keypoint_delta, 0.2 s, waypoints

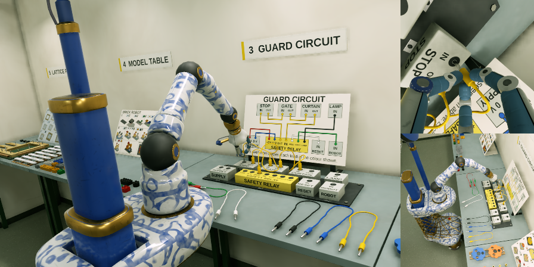R 151 481 1517, 24 84 48, 36 -54 76, 12, tips 0 -16 146, 15 4 147, -10 2 146. Base. Camera 1322, -3 24 97, 99 12 0

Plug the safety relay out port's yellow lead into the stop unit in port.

R498505498505494508496507490t500501500i492499497m508499496 B500500500
